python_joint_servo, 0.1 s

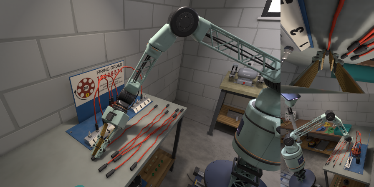R joints -33 62 91 95 41 37, 733 729 28, -2 77 -64, -100 -3 0, 16. Torso joints 143. Base. Camera 249 1042 661, 51 -73 -47, -81 -58 2
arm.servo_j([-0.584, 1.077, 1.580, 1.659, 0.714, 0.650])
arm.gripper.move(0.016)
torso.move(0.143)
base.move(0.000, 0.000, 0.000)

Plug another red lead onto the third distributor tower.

arm.servo_j([-0.585, 1.068, 1.587, 1.660, 0.712, 0.649])
arm.gripper.move(0.000)
